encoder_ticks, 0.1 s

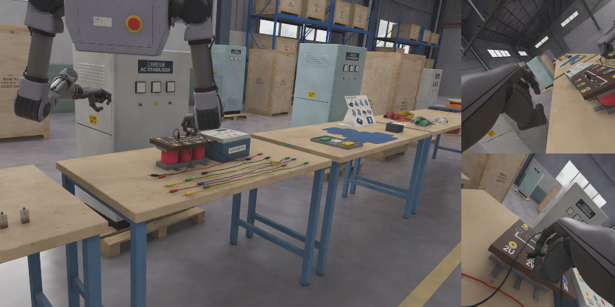R joints -3 10 105 45 -58 -46, 483 -213 183, 25 18 -95, 72 62 31, 1, tips 14 32 108, 21 52 109, 5 45 63, -12 43 56, -28 40 51. L joints -3 13 112 63 -51 -45, 512 173 285, 43 -43 -80, -61 51 -60, 10, tips 16 -29 109, 22 -64 110, 5 -44 74, -11 -40 66, -27 -38 60. Torso joints 710. Base. Camera -1225 -229 552, 96 -11 -26, -9 -99 7
2009,2158,3239,2561,1393,1527,1,14,32,108,21,52,109,5,45,63,-12,43,56,-28,40,51,2019,2200,3327,2765,1471,1534,10,16,-29,109,22,-64,110,5,-44,74,-11,-40,66,-27,-38,60,710,0,0,2048

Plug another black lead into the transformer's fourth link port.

2022,2146,3247,2589,1393,1405,0,17,47,101,20,38,100,5,45,62,-12,43,56,-27,39,52,2019,2200,3327,2765,1471,1534,10,16,-29,109,23,-63,110,5,-44,75,-11,-40,66,-27,-38,59,710,0,0,2048
